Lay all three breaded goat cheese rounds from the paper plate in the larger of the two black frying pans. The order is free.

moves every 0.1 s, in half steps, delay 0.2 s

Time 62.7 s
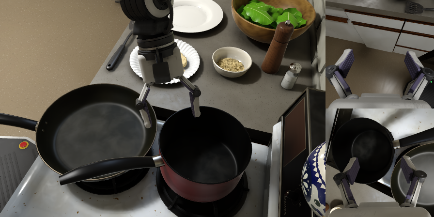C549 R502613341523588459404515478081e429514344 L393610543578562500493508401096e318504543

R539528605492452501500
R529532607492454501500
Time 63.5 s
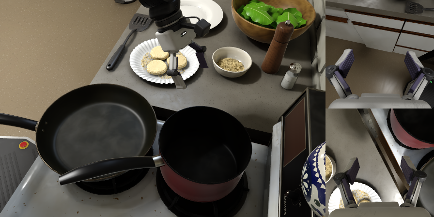C549 R515627385544585470436506423081e434528380 L393610543578562500493508401096e317504544

R485544605496462501500
R480546602499462503500
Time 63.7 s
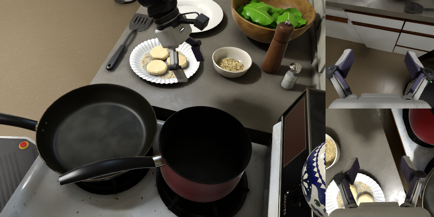C549 R515632396547584475448504415081e433533386 L393610543578562500493508401096e317504544

R475546602499464503500
R472544599501466502500
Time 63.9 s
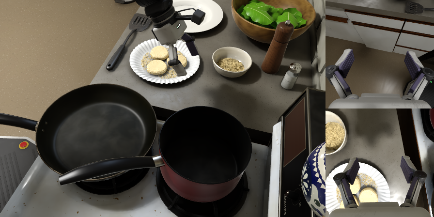C549 R513636407549584479459501409081e432537393 L393610543578562500493508401096e317504544

R470542593500466500500
R469534576500472500500
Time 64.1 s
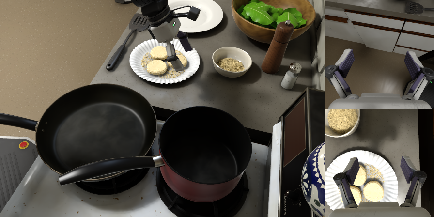C549 R511641418551585485471500404081e430541398 L393610543578562500493508401096e317504544

R474526560501480502500
R481516535503488501500
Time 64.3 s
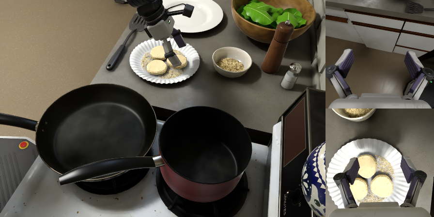C549 R508646427552585490482500402081e428545403 L393610543578562500493508401096e317504544

R490508513
R497500497502498499500
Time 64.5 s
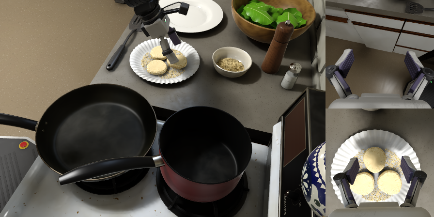C549 R506648433552585493488499401081e427548407 L393610543578562500493508401096e317504544

hold
hold
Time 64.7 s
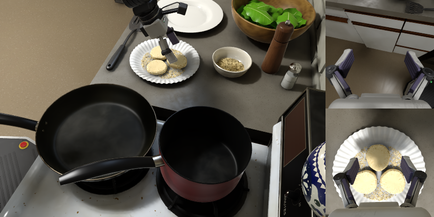C549 R505649434552585495490500401081e426549407 L393610543578562500493508401096e317504544

hold
hold
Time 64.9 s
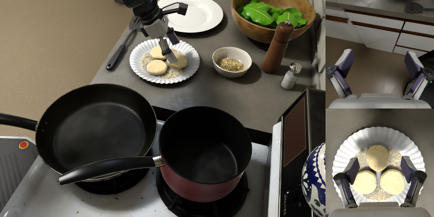C549 R506649434552585495490500400081e426549407 L393610543578562500493508401096e317504544

R494496496
R493496494
R495496493
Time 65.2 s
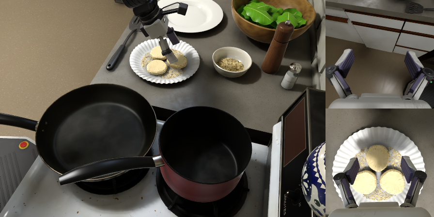C549 R506649434552585495490500400081e426549407 L393610543578562500493508401096e317504544

R495498493
hold
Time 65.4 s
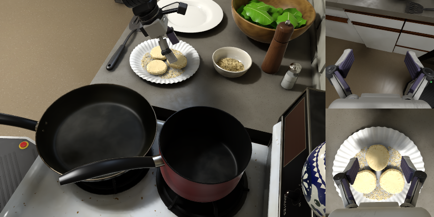C549 R505649434552585495490500400081e426548407 L393610543578562500493508401096e317504544

hold
R509506501
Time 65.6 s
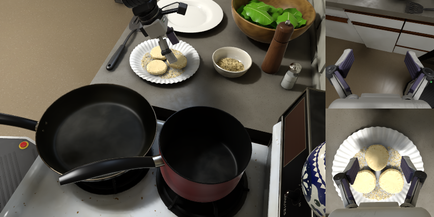C549 R505648433552585495490500400081e426548407 L393610543578562500493508401096e317504544

R519516505
R519532504
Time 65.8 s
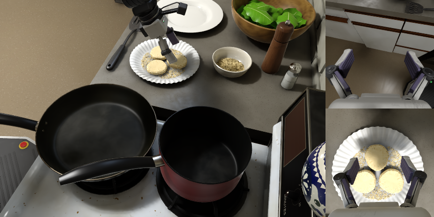C549 R505648433552585495490500400081e426548407 L393610543578562500493508401096e317504544

R510538503
R502536499
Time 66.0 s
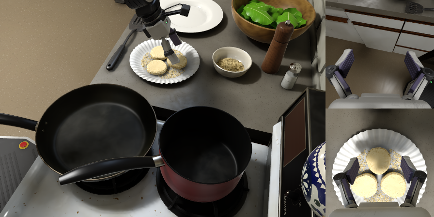C549 R508651434552585495490500401081e427552407 L393610543578562500493508401096e317504544

R499524498
R496512495
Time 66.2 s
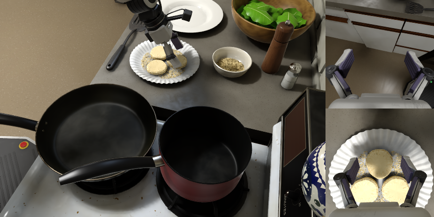C549 R509655435552585495490500401081e426558407 L393610543578562500493508401096e317504544

hold
hold
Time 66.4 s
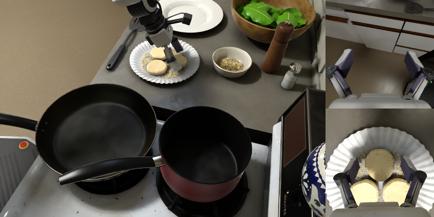C549 R509658435552585495490500401081e426562407 L393610543578562500493508401096e317504544

R497498497499500498473
hold
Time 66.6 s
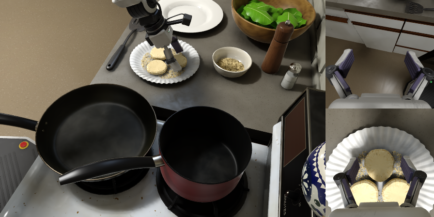C549 R509658435552585495490500401081e426562406 L393610543578562500493508401096e317504544

hold
hold
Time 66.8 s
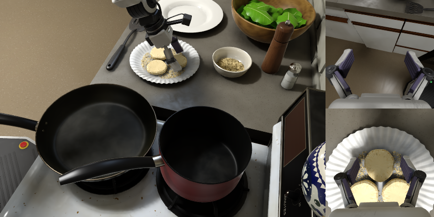C549 R509658435552585495490500401074e426563406 L393610543578562500493508401096e317504544

hold
hold
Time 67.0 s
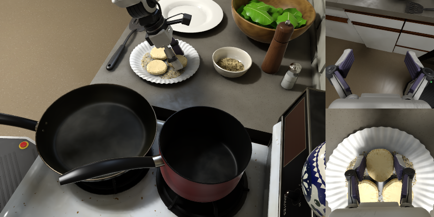C549 R509658435553585495490500401056e426563407 L393610543578562500493508401096e317504544

hold
R493476492
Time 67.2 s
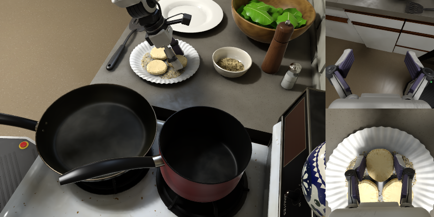C549 R509658435553585495490500401056e426563407 L393610543578562500493508401096e317504544

R487454484
R477432462
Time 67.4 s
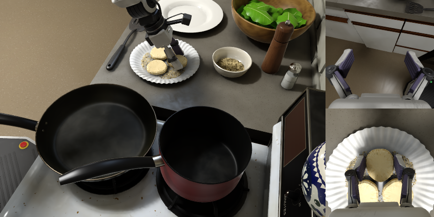C549 R509658435553585495490500400056e426563407 L393610543578562500493508401096e317504544

R461428438501502502500
R449430419501504504500
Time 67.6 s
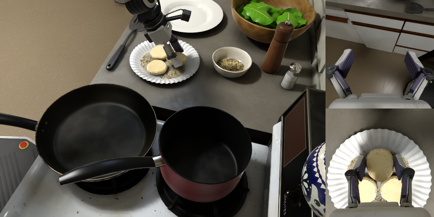C549 R508653433553585495490500400056e427556407 L394610543578562500493508401096e317504544

R443444408500504504500
R438456402500504504500
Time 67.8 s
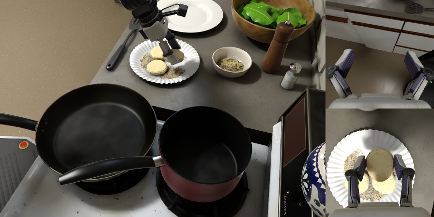C549 R504645427552585495490500401056e427544405 L393610543578562500493508401096e317504544

R435466399500506504500
R434474395500506504500
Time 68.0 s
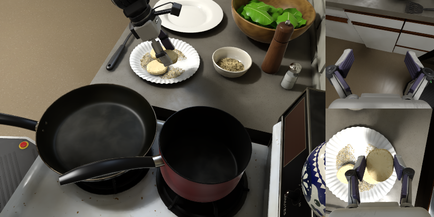C549 R499640418552586495489500401056e428532400 L393610543579562500493508401096e317504544

R434480395500504504500
R434484395500504506500
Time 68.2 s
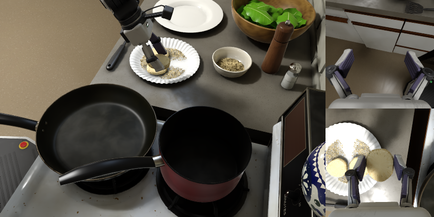C549 R493637408550586494487501401056e428524394 L393610543579562500493508401096e317504544

R431490394500506506500
R434496395500506504500
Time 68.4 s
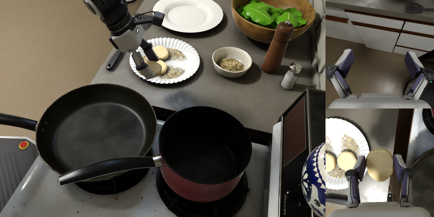C549 R487635398549587494486501401056e429518386 L393610543579562500493508401096e317504544

R434500397500506504500
R434504397
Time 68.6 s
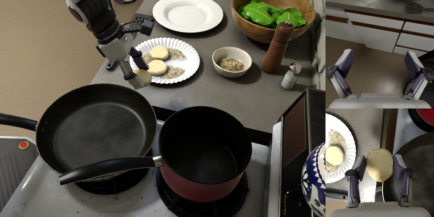C549 R480634387547588494485501401056e429514375 L393610543579562500493508401096e317504544

R437510398498506505500
R437518398
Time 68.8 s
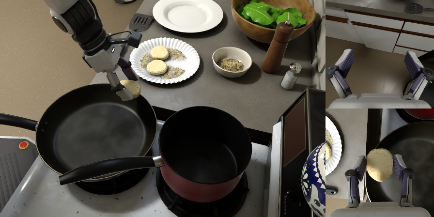C549 R474634377546588493483501401056e430512363 L393610543579562500493508401096e317505544

R438526400499504503500
R441536407499504503500
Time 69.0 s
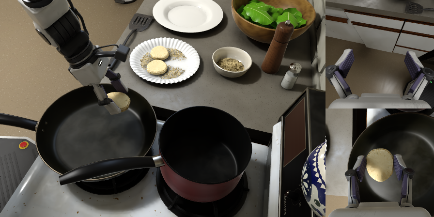C549 R468635367545589492482501402056e429513348 L393610543579562500493508401096e317505544

R449546419499504503500
R461550438
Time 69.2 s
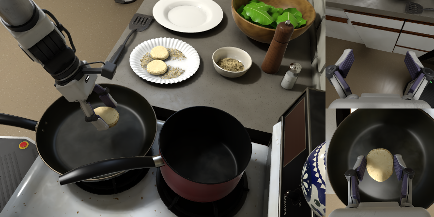C549 R462638357544589492481501402056e427517332 L393610543579562500493508401096e317505544

R473552457498502501500
R485540478
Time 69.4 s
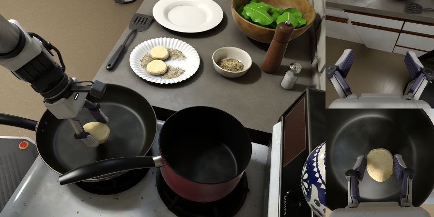C549 R457643349543590492480501402056e424524319 L393610542579562500493508401096e317505544

R493528492
R495514498
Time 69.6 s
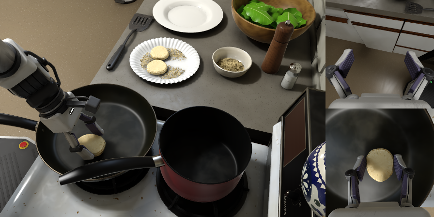C549 R455649346543590492479501402055e423529314 L393610542578562500493508401096e318505544

hold
hold
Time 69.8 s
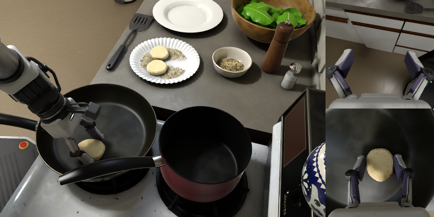C549 R455651345543590491479500402056e425531315 L394610543578562500493508401096e318505543

hold
hold
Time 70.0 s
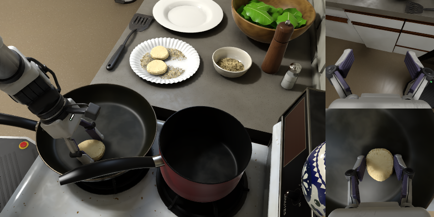C549 R455651345543590491479500402056e425532316 L393610543578562500493508401096e318504543

R498498501500500500514
hold
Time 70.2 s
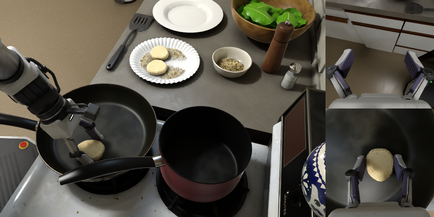C549 R455651345543590491479500402056e425532316 L393610542578562500493508401096e318504543

hold
hold
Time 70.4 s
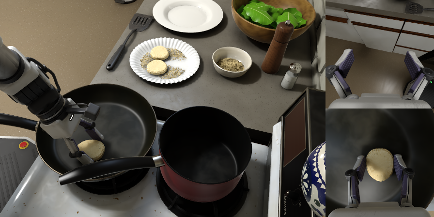C549 R455651345543590491479500402060e425532316 L393610543578562500493508401096e318505543

R499488503
R503470507
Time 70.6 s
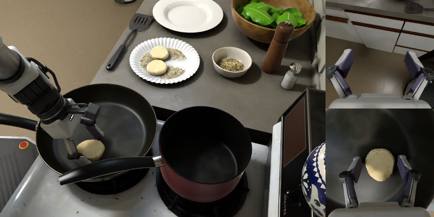C549 R455652345543590491479500402070e425532316 L393610543578562500493508401096e318505543

R509452524499492503500
R521444548499480503500
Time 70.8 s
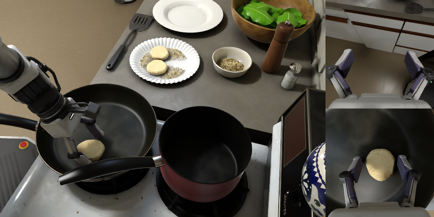C549 R455650346543590491479500402070e425531316 L393610542578562500493508401096e318505544

R530450566499470503511
R533462573498464505500
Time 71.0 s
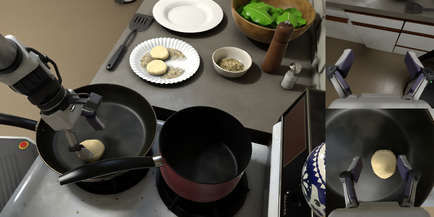C549 R456645348543590492483500401070e424529315 L393610542578562500493508401096e318505544

R533472575498462505500
R531478576500462504500
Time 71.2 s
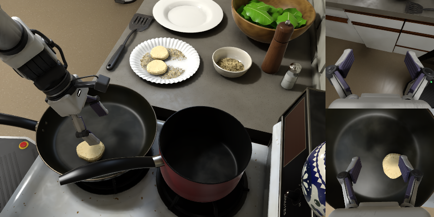C549 R460640356542591497494499400080e425523320 L393610542578562500493508401096e318504543

R530484572500462504500
R529488570500460504500
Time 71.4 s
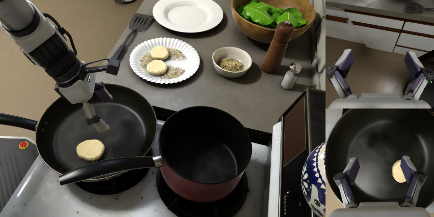C549 R463638363541591501507498400081e427518329 L394610543578562500493508401096e318504543

R531492569500460504500
R533494573498460505500
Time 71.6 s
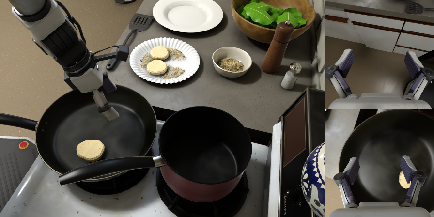C549 R466637371538592505520497402081e428515338 L394610543578562500493508401096e318504543

R535498579500462504500
R536500582503462503500
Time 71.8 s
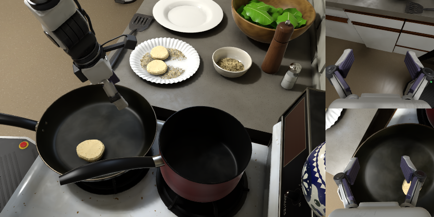C549 R470636378536593510534497406081e430514346 L393610543578562500493508401096e318504543

R533502575507464502500
R529502564508470499500
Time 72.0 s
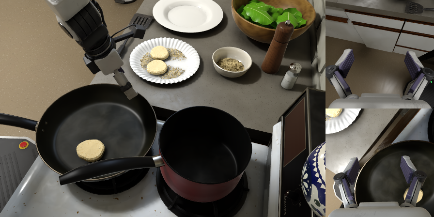C549 R473636387533594513546497411081e430513356 L393610543578562500493508401096e318504543

R525502553508476499500
R522504547508478499500
